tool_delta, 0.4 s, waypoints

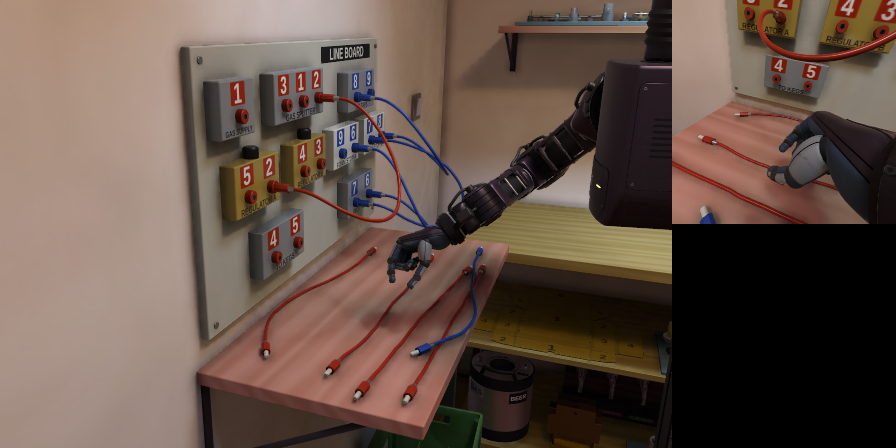R 122 443 1069, -33 83 -44, -89 -11 45, 12, tips 13 22 105, 13 57 105, 5 36 62, -8 34 55, -18 33 50. Base. Camera 547, 0 30 95, 100 0 0

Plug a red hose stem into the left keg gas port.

R578468622509495494500t500500500m500500500r500500500l500500500 B500500500
